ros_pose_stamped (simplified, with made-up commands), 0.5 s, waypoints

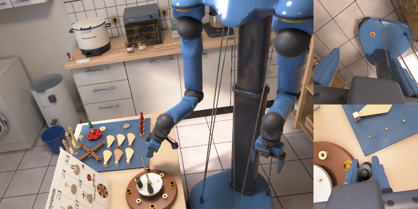R 435 -239 104, 20 -41 -89, -90 -45 0, 24. L 220 235 127, 0 0 -100, 0 -100 0, 94. Base. Camera 1005 470 1008, -56 -60 -57, -65 75 -14
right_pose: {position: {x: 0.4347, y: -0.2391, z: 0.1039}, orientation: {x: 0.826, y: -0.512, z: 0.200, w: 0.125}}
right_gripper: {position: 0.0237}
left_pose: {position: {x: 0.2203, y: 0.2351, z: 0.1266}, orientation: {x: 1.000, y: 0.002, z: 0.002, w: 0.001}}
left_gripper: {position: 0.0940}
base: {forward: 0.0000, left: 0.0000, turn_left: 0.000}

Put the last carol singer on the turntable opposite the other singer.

right_pose: {position: {x: 0.4923, y: -0.1382, z: 0.1296}, orientation: {x: 0.897, y: -0.379, z: 0.212, w: 0.087}}
right_gripper: {position: 0.0000}
left_pose: {position: {x: 0.2203, y: 0.2352, z: 0.1266}, orientation: {x: 1.000, y: 0.002, z: 0.002, w: 0.001}}
